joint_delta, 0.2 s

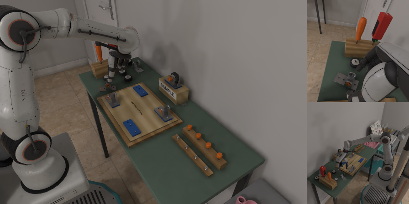R joints -18 11 107 27 71 -85, 472 310 95, -33 12 -94, 38 92 -2, 39, tips 21 25 177, 22 108 178, 9 62 105, -14 57 93, -30 56 84. Torso joints 356. Base. Camera 185 -621 665, 39 68 -62, 85 -52 -3

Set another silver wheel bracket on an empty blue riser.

R495496510521473508499t500500500i500499500m500500500r500500500l500500500 B500500500
